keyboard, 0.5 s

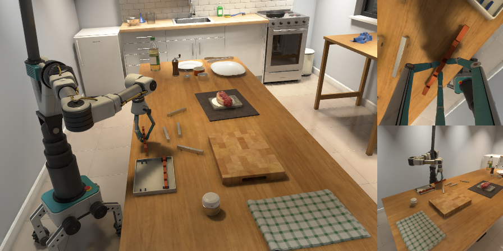R -251 750 1293, 3 100 1, -98 3 -18, 23, tips 0 -8 200, 20 12 199, -20 12 199. Base. Camera 783, -2 47 88, 100 4 0

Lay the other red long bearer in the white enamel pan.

> d13 r32 s104 e2 x16
